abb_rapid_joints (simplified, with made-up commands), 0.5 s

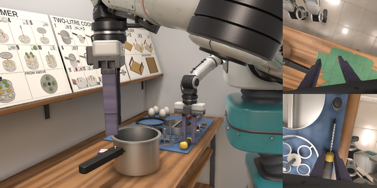R joints 95 78 -125 138 68 -67 -14, 272 -287 25, 0 4 -100, -98 22 0, 26. L joints 113 70 -92 114 -74 104 -119, 380 329 270, 0 0 -100, -26 97 0, 55. Torso joints 374. Base. Camera 194 789 412, 26 -95 -16, -97 -26 -3
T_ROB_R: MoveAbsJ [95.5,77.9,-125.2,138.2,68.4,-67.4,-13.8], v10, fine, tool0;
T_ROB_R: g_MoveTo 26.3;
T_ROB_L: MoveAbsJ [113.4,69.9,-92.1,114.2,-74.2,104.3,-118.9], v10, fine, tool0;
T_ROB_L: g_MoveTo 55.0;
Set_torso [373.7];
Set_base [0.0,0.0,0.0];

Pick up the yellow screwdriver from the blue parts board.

T_ROB_R: MoveAbsJ [104.0,81.8,-116.5,141.0,82.5,-78.0,-18.3], v150, fine, tool0;
T_ROB_R: g_MoveTo 0.0;
T_ROB_L: MoveAbsJ [112.5,67.5,-85.2,113.9,-63.0,96.0,-118.3], v200, fine, tool0;
